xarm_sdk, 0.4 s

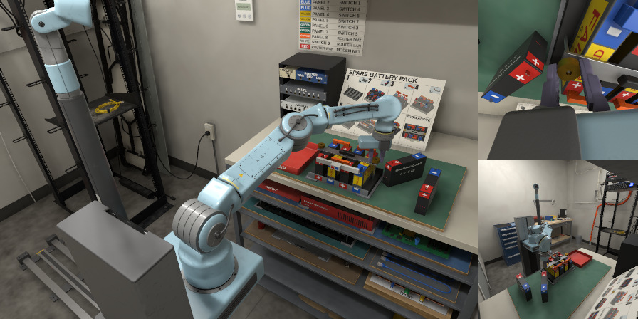R 710 -259 131, 0 -1 -100, -47 88 0, 25. Base. Camera -374 -525 836, 64 54 -54, 60 -80 -9
arm.set_servo_cartesian([710.3, -258.9, 130.5, -179.8, -0.4, -152.1])
arm.set_gripper_position(292)
base.move(0.0, 0.0, 0.0)

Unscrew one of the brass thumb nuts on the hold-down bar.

arm.set_servo_cartesian([716.4, -250.8, 131.6, -180.0, -0.5, -99.9])
arm.set_gripper_position(0)
